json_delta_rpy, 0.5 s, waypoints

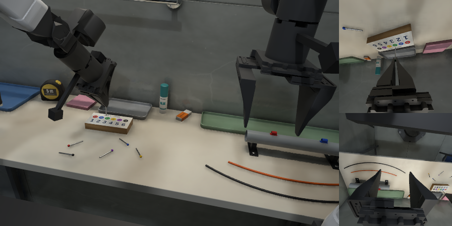R 283 -260 199, -2 2 -100, 0 100 2, 75. L 497 112 70, 64 -22 -74, 27 96 -5, 4. Camera -55 -148 382, 86 12 -49, 18 -98 7

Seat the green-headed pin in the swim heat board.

{"left": {"position": {"x": -0.9, "y": -0.1, "z": -3.2}, "rotation": {"roll": 0.0, "pitch": -0.2, "yaw": -0.1}, "grip": 0.00}}
